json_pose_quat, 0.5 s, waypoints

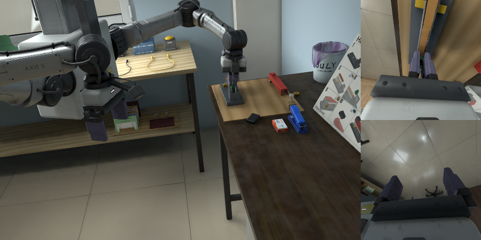R 380 -422 275, 0 0 -100, 0 -100 0, 94. L 507 305 81, -10 -4 -99, 93 36 -11, 9. Base. Camera 837 -1093 669, -34 82 -46, 94 32 -12
{"right": {"position": [0.380, -0.422, 0.275], "rotation": [0.001, -1.000, 0.000, -0.001], "gripper": 0.094}, "left": {"position": [0.507, 0.305, 0.081], "rotation": [0.031, -0.563, -0.825, 0.045], "gripper": 0.009}, "base": [0.000, 0.000, 0.000]}

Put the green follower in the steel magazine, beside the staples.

{"right": {"position": [0.380, -0.423, 0.275]}, "left": {"position": [0.504, 0.302, 0.075], "rotation": [-0.001, -0.564, -0.826, 0.002], "gripper": 0.007}}
